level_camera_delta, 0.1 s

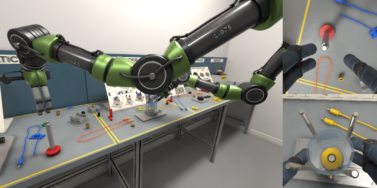R 80 279 781, -47 74 47, 71 1 70, 51, tips 0 -34 145, 12 34 147, -12 35 147. L -357 190 424, 0 100 -1, -75 0 66, 38, tips 0 28 145, 12 -27 147, -12 -27 147. Base. Camera 388, 1 29 96, 100 -3 0

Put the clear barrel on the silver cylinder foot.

R500488500500500500505t500497500i500503500m500504500 L500500500500500500501t500500500i500500500m500500500 B500500500
